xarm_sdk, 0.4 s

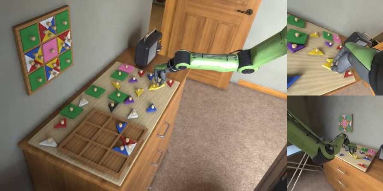R 471 -497 84, 0 -4 -100, 46 -89 4, 3, tips 15 33 125, 16 58 126, 7 43 72, -10 40 64. Base. Camera 751 522 802, -16 -77 -61, -99 12 11
arm.set_servo_cartesian([470.6, -497.4, 84.0, 177.9, 0.9, 27.6])
arm.set_gripper_position(26)
arm.move_thumb(14.7, 32.9, 124.6)
arm.move_index(15.6, 58.2, 126.3)
arm.move_middle(6.7, 43.3, 72.2)
arm.move_ring(-10.2, 40.1, 64.0)
base.move(0.0, 0.0, 0.0)

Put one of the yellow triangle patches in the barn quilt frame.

arm.set_servo_cartesian([499.3, -508.9, 84.8, 178.4, 1.0, 28.3])
arm.set_gripper_position(0)
arm.move_thumb(15.0, 36.5, 124.7)
arm.move_index(15.7, 55.2, 125.4)
arm.move_middle(6.6, 43.2, 72.0)
arm.move_ring(-10.2, 40.1, 64.4)
